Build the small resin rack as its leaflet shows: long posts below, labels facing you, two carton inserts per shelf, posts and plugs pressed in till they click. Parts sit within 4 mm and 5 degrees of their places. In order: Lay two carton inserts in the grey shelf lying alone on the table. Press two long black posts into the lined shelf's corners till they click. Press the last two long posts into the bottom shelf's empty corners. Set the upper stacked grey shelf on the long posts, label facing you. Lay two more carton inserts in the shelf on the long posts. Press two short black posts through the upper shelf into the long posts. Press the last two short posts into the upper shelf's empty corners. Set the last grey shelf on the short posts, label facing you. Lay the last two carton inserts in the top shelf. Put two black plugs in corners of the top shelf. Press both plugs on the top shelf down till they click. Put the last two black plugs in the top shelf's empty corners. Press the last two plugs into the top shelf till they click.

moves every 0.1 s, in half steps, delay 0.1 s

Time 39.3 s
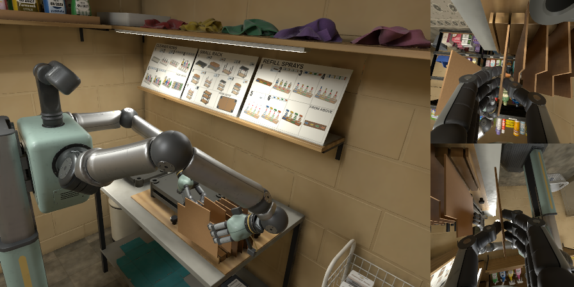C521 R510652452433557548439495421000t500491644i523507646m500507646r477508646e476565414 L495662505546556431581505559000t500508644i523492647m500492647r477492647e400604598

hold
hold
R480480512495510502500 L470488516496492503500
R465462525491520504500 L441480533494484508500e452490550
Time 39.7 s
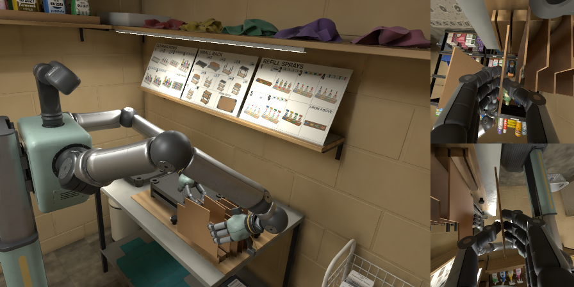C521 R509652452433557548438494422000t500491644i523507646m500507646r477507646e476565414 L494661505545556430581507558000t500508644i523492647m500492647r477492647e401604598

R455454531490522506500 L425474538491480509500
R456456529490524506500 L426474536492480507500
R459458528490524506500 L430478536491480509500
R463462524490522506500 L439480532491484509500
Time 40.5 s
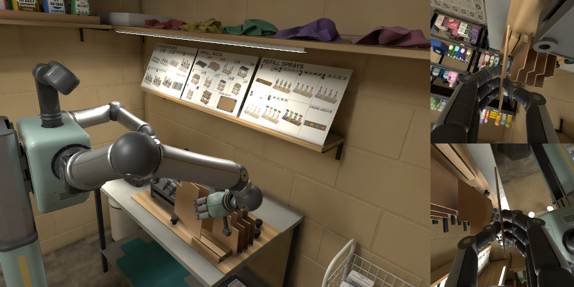C521 R497639462444559558421482442000t500491644i523507646m500507646r477507646e460561396 L472654517554555436566520573000t500508644i523492647m500492647r477492647e380602616

hold
hold
R495496502 Lt500489495m500510496
R495496502 L495498502
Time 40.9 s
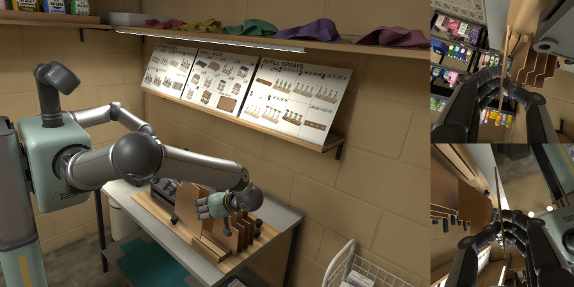C521 R497639462444559558421482442000t500491644i523507646m500507646r477507646e460561396 L473654517554555436566520573000t500508644i523492647m500492647r477492647e380602616

hold
L497498501
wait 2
B497502503
B488507510
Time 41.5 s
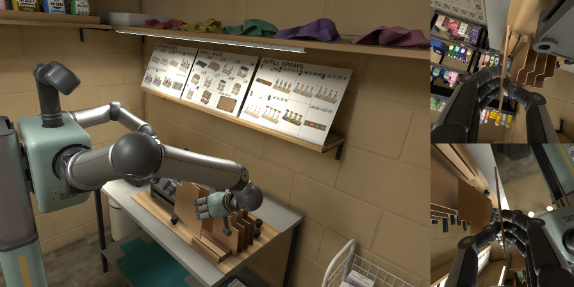C521 R497639462444559558421482442000t500491644i523507646m500507646r477507646e460561396 L472654518554555436566520573000t500508644i523492647m500492647r477492647e380602616

R494496499500500500500 B476515520
B465521530
B456526537
B451529541
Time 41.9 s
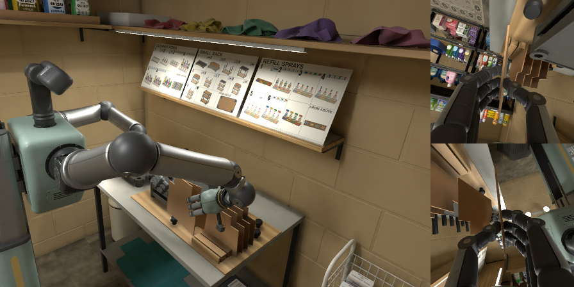C521 R488639468440559554424481437000t500491644i523507646m500507646r477507646e454561400 L460655523557555439562520576000t500508644i523492647m500492647r477492647e361602616

B449530543
Rt500509497 B452528542
B458525536
B467520529
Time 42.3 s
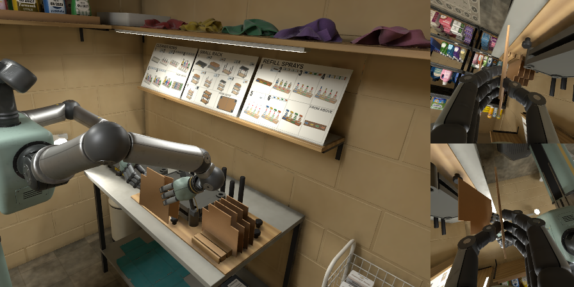C521 R463638481434559546433482428000t500491644i523507646m500507646r477507646e440561410 L429654532565555447552519583000t500508644i523492647m500492647r477492647e321602612

B478513519
B490506509
R504502500
Rt500512495i500493497m500492496
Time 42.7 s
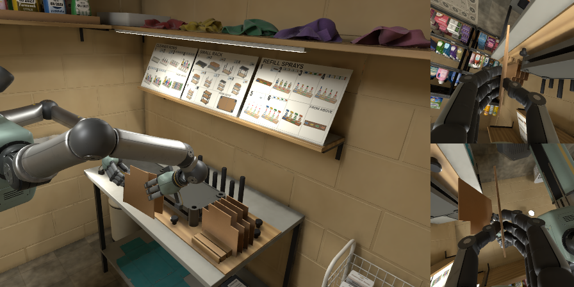C521 R451638486432559542437482424000t500490645i523506645m500506646r477507646e432561414 L413654535568555451546519586000t500508644i523492647m500492647r477492647e301602607

hold
L493494496500500500500
L490494497
Lt500490496m500510495r500510495
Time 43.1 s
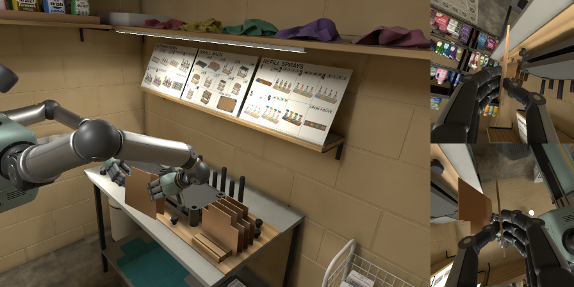C521 R452639486431559542437481424000t500490645i523506645m500506645r477506646e432561414 L415654535568555451546520586000t500508644i523492647m500492647r477492647e301602608

hold
hold
R491504513497510505500 L480502521493492501500
R481508529495522511500 L458504544486484502500
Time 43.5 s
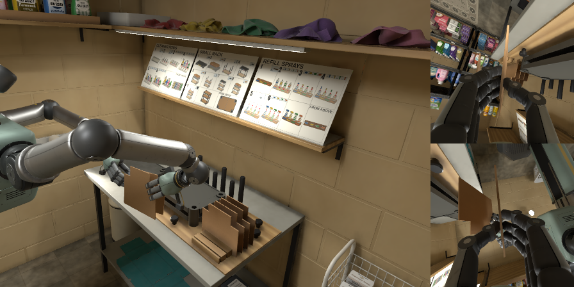C521 R452639486431559542437481424000t500490645i523506645m500506645r477506646e432561414 L415654535568555451546520586000t500508644i523492647m500493647r477493646e301602608

R471512544492532516500 L440504562481476502500
R469516552491538518500 L432506573477470502500
R469520556490540520500e501588453 L430510581474468503500e385524507
R469520556490540520500e496564469 L431510579476470503500e391516503
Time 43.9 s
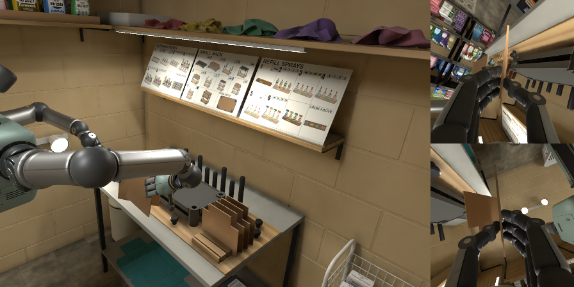C521 R448642495436555554425470441000t500490645i523506645m500506645r477506646e433577403 L404656548575550456530533590000t500508644i523492647m500493647r477493646e282608612

R469520556489540521500e495544475 L431510579476470503500e393516495
R468520558489542521500 L430510581474470503500e394516484
R469520556490540520500 L431510579477470502500e396510479
R470518554490540520500 L431510579477470502500e403504474
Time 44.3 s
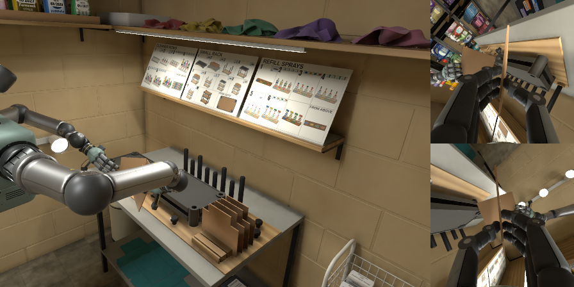C521 R442647509446550568417453469000t500490645i523506645m500506645r477506646e432587397 L389658566583545466508550586000t500508644i523492647m500493647r477493646e257611610

R469520556490542520500 L430510581474468503500
R468520558490542520500 L433510580474470503500
R466522568493542523500 L436512582472470502500
R464524576494540526500t500513494m500493497r500493497 L444512584473470500500
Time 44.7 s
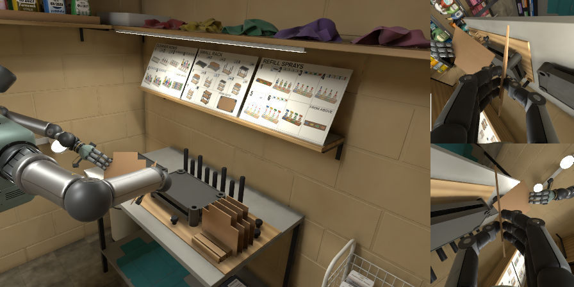C521 R436652522461549578420439499000t500490645i523506645m500506645r477506646e433591397 L374660584588542478488566575000t500508644i523492647m500493646r477493646e237612604

R462526584497536528500 L458514584472472497500
R459526589503534529500 L470516577471476495500
R459528591505530530500 L479518572473478491500
R459528594508528529500 L485518569474480489500
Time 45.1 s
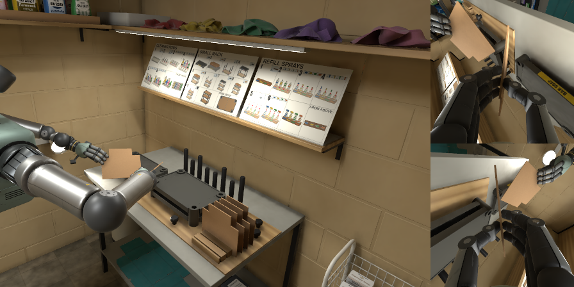C521 R428657541474544586437424519000t500490645i523506645m500506646r477506646e440605405 L365664603592537488475580555000t500508644i523492647m500493646r477493646e227612598

R459526594510526530500 L489516566474480489500
R458526593510526530500 L490516564474480489500e511508505
R460526592509526527500 L490516564476482490500e512510506
R459528594508526529500 L490514564476482490500
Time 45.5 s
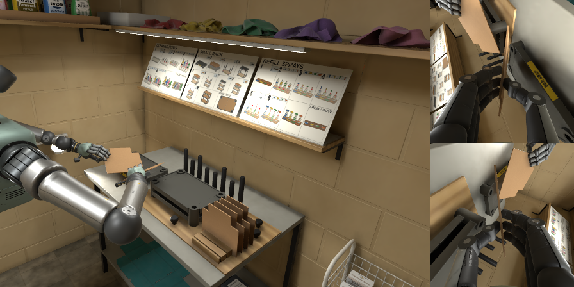C521 R419662562483533593461411524000t500490645i523506646m500506646r477506646e444628421 L363668618596528496475591533000t500508644i523492647m500493646r477493646e227615598

R458528593508526529500 L490516564474480489500
R459528591511526528500e462598593 L490514564474480489500
R458528593510526530500 L490516564473480491500
R459528596508526529500 L490516564475480492500
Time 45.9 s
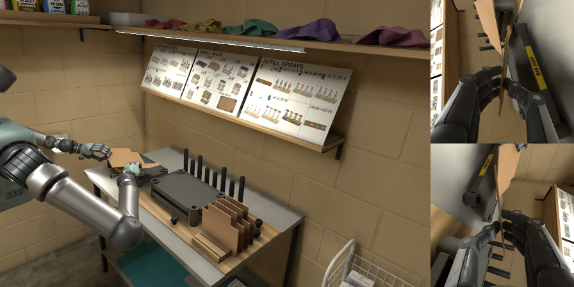C521 R411668584495524597486404523000t500490645i523506646m500506646r477506646e439650441 L361671633598521504479597511000t500508644i523492647m500493646r477493646e230619599

R459528594508528529500 L492514565476482490500
R462526588509526527500 L492512561476482490500
R467524575509522522500 L492512552479484492500
R475520554505518516500 L495508538486486493500t500490496i500510495
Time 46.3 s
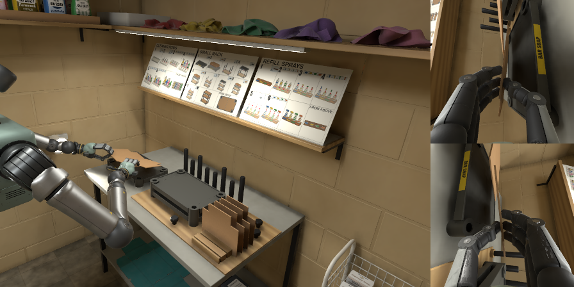C521 R402673605509518598512402517000t500490645i523506646m500506646r477506646e424668462 L359675648598516514486598489000t500508644i523492647m500493646r477493646e234623600

R488512528502510510500 L498502517491492495500
L501498503
hold
hold
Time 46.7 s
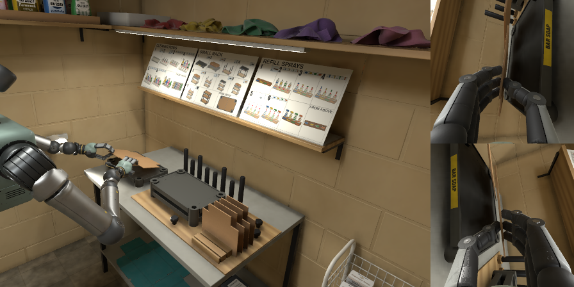C521 R399675613515517597521403514000t500490645i523506646m500506646r477506646e415673471 L358676654597514519490598480000t500508644i523492646m500493646r477493646e235626600

hold
hold
R501500498t500514493i500494497m500494497r500494497 L502498496
R504502497 L504498496
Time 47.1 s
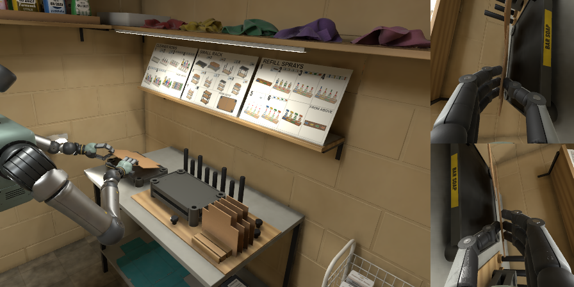C521 R399676613515517597521403514000t500490645i523506646m500506646r477506646e415673471 L358676654597514519490598480000t500508644i523492646m500493646r477493646e235626600

R504502496
hold
hold
hold
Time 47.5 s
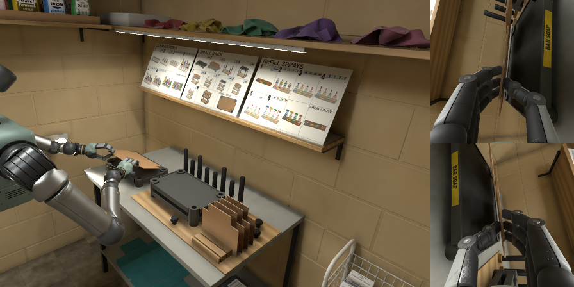C521 R400676613515517597521403514000t500491644i523507646m500507646r477507646e415673470 L359676654597514519490598480000t500508644i523492646m500493646r477493646e236626600

R479504496503500499500e495504506 L490504488
R462512495 L483514480499500502500
R471520495494500499500 L487522482500502509500
R488526494483498498500 L494522490503504517500e504484506
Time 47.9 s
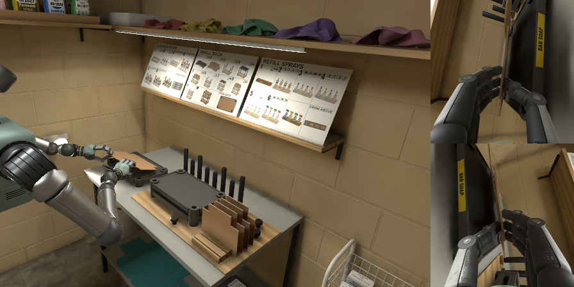C521 R395678613515517597521403513000t500491644i523507646m500507646r477507646e414674471 L356679652597516519488597480000t500509644i523492646m500493646r477493646e234626599

R496526496474494498500 L499522493502506528500
R497524496467492499500 L499520493501506534500
R497524496465494498500 L499520493502506537500
R496526496464494495500 L498522495501506538500
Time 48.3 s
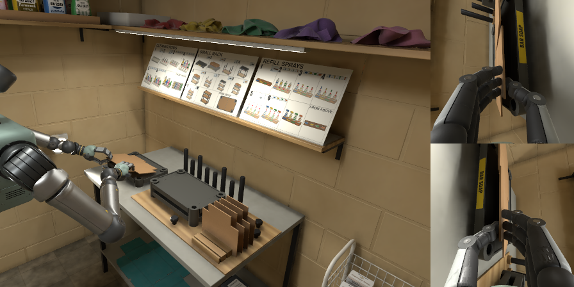C521 R394685612512536592518408534000t500490645i523507646m500507645r477506645e415672473 L356684651592535516468593482000t500510645i523493646m500493646r477493646e234621601

R496528498464494495500 L498524495503506539500
R499528497467496495500 L500522496504504536500t500487494i500508497r500507497
R499518497479498496500 L500512496502502523500
Ri500494499m500494499r500495499 Li500507497m500508497
